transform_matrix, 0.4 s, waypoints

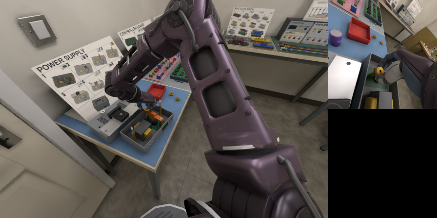R 494 -177 84, 0 0 -100, 9 -100 0, 24, tips 12 21 105, 20 58 105, 5 58 105, -8 34 55, -18 32 50. Base. Head -31 46. Camera 120 -43 483, 60 -36 -72, -51 -86 0
matrix: 0.996 0.086 -0.002 0.494 0.086 -0.996 0.002 -0.177 -0.001 -0.002 -1.000 0.084; gripper: 0.024; thumb: 0.012 0.021 0.105; index: 0.020 0.058 0.105; middle: 0.005 0.058 0.105; ring: -0.008 0.034 0.055; little: -0.018 0.032 0.050
base: 0.000 0.000 0.000
head: -0.538 0.798

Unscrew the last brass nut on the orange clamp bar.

matrix: 0.994 0.106 -0.003 0.494 0.106 -0.994 0.003 -0.177 -0.003 -0.003 -1.000 0.084; gripper: 0.004; thumb: 0.013 0.027 0.104; index: 0.020 0.053 0.106; middle: 0.005 0.053 0.105
